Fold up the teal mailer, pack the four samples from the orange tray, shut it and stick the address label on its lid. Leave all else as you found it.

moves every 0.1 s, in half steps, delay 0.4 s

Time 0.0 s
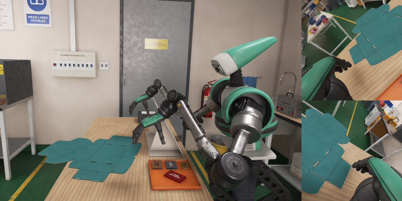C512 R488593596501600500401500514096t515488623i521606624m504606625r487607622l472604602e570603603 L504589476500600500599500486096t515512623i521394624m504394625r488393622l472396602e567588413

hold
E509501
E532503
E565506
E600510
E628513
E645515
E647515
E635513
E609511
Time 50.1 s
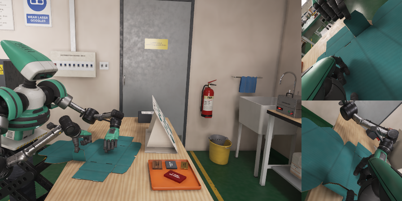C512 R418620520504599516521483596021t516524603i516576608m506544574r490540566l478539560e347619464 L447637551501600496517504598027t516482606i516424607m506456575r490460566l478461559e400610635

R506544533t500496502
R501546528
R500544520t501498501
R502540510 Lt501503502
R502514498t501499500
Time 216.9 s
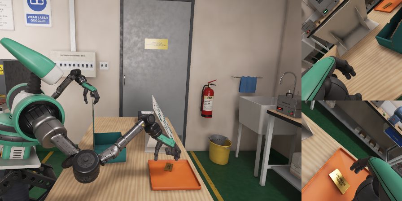C512 R526621501499600500598501517084t515497624i523596625m506596625r490540566l479539559e448600438 L403581623500600500400500506040t516481624i523426625m506426625r490459566l478461559e320592632

R502490504500460500500
R502490504500460500500
R502490504502462501500
R502488504500462500500
R501490506500460500500
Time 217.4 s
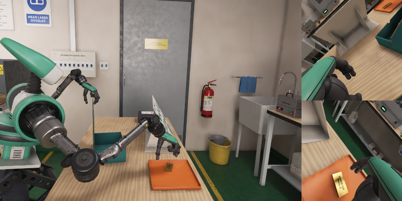C512 R527618502500600499587501549085t515497624i523597625m506596625r490540566l479539559e448598436 L403581623500600500400500506040t516481624i523426625m506426625r490459566l478461559e320592632

R502490504501460498500
R502490504500462500500
R502490504500462500500
R501488506500462500500
R502488504500462500500
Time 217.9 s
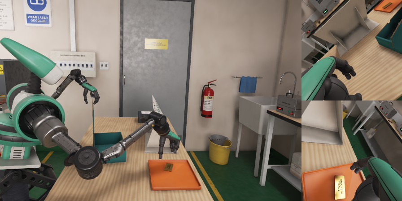C512 R527616503500600499566501576085t515497624i523597625m506596625r490540566l479539559e450597438 L403581623500600500400500506040t516481624i523426625m506426625r490459566l478461559e320592632

R502488504500462500500
R502492504500472500500
hold
hold
hold
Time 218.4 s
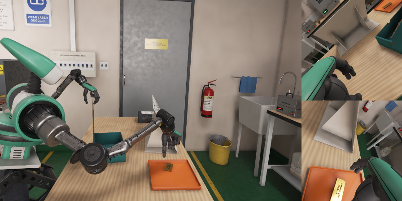C512 R528613504500600499537501593085t515497624i523597625m506596625r490540566l479539559e454595444 L403581623500600500400500506040t516481624i523426625m506426625r490459566l478461559e320592632

hold
R501536498
R502572497
R502594497
R501586498500498500500
R500568500
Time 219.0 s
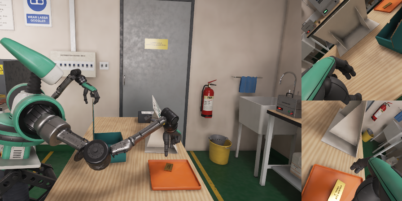C512 R528612505500600499525501597085t515497624i523597625m506596625r490540566l479539559e456594447 L403581623500600500400500506040t516481624i523426625m506426625r490459566l478461559e320592632

R500544500
R500520500
hold
hold
Rt500503500i500498500m500497500
